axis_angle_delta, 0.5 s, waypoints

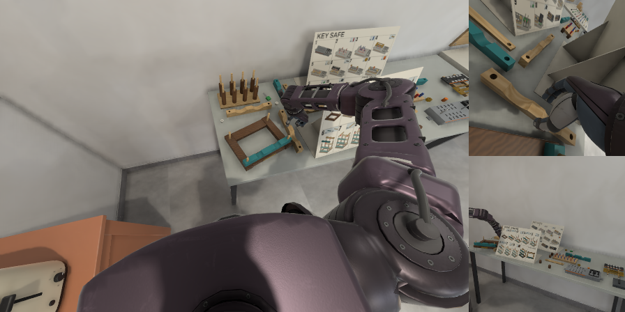R 502 -389 61, 0 12 -99, -1 -99 -12, 38, tips 13 14 104, 20 64 106, 5 65 105, -9 33 56, -18 33 50. Base. Camera 113 -18 644, 44 -10 -89, -23 -97 0

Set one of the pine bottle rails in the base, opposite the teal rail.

position: 0.0 -0.1 -2.2; rotation: 0.10 0.26 0.96 0.1; gripper: 3.8; thumb: 0.0 0.0 0.0; middle: 0.0 0.0 0.0; ring: 0.0 0.0 0.0; little: 0.0 0.0 0.0
base: 0.0 0.0 0.0
